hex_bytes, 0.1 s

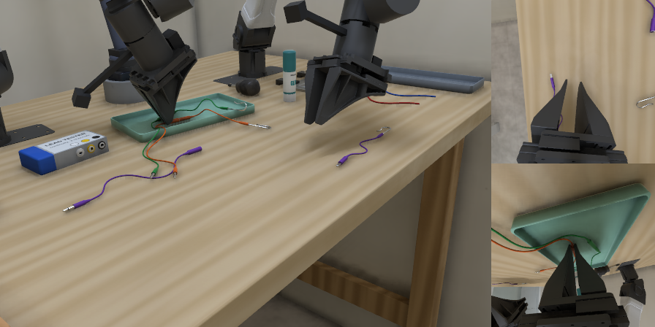R -146 248 782, 36 87 35, -61 -6 79, 6. L 88 210 643, -26 87 -43, -57 22 79, 20. Camera 266, -2 40 92, 100 4 0

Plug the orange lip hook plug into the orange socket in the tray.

800801800800800800FFF8057F78057FC8067FDBCE
